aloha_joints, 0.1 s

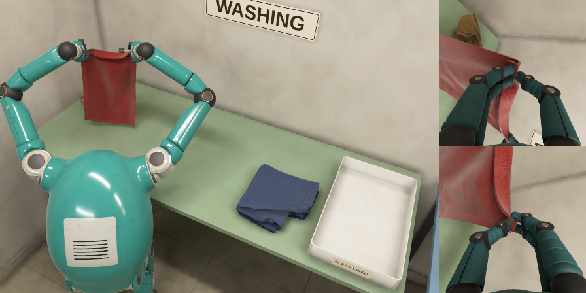R joints 148 72 -62 99 82 -74 55, 593 -97 451, 82 37 -44, 47 0 88, 0, tips 0 -6 146, 12 5 148, -12 6 147. L joints 151 62 -61 96 -113 96 61, 599 114 449, 88 -2 -47, 47 -1 88, 1, tips 0 13 147, 12 -5 146, -12 -6 146. Torso joints 316. Base. Camera -1029 -357 1297, 75 -7 -66, -7 -100 3
[2.628, 1.083, -1.073, 1.679, -1.964, 1.676, 1.066, 0.00, 0.000, 0.013, 0.147, 0.012, -0.005, 0.146, -0.012, -0.006, 0.146, 2.587, 1.257, -1.076, 1.727, 1.434, -1.295, 0.953, 0.00, 0.000, -0.006, 0.146, 0.012, 0.005, 0.148, -0.012, 0.006, 0.147, 0.316, 0.000, 0.000, 0.000]

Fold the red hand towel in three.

[2.629, 1.080, -1.073, 1.679, -1.966, 1.677, 1.067, 0.00, 0.000, -0.006, 0.137, 0.012, 0.006, 0.141, -0.012, 0.007, 0.141, 2.586, 1.260, -1.076, 1.728, 1.435, -1.294, 0.952, 0.00, 0.000, 0.012, 0.137, 0.012, -0.012, 0.140, -0.012, -0.008, 0.141, 0.316, 0.000, -0.001, -0.007]
